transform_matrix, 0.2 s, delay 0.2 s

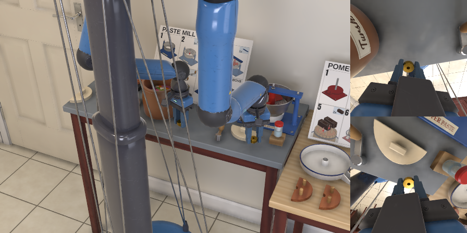R 360 -125 45, 0 0 -100, 86 -52 0, 29. L 234 135 44, 0 -1 -100, 3 -100 1, 29. Base. Camera -722 -1023 1087, 52 65 -56, 77 -64 -3
right matrix: 0.516 0.857 0.002 0.360 0.857 -0.516 -0.004 -0.125 -0.002 0.004 -1.000 0.045; gripper: 0.029
left matrix: 1.000 0.031 0.002 0.234 0.031 -0.999 -0.006 0.135 0.002 0.006 -1.000 0.044; gripper: 0.029
base: 0.000 0.000 0.000

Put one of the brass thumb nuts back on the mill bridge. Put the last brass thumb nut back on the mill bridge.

right matrix: 0.417 0.909 -0.001 0.408 0.909 -0.417 -0.006 -0.127 -0.006 0.002 -1.000 0.121; gripper: 0.000
left matrix: 0.975 0.223 0.000 0.291 0.223 -0.975 0.000 0.115 0.000 0.000 -1.000 0.110; gripper: 0.000
